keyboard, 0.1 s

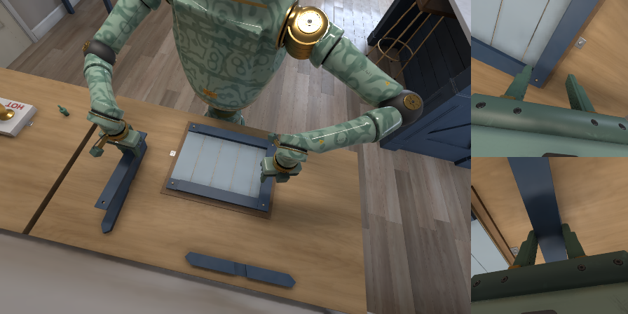R -302 710 365, 0 100 -1, -97 0 24, 39. L 194 668 267, 0 100 -1, 100 1 9, 56. Base. Camera 794, 9 89 45, 99 -10 0

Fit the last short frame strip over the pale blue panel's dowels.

R> d23 w11 x15
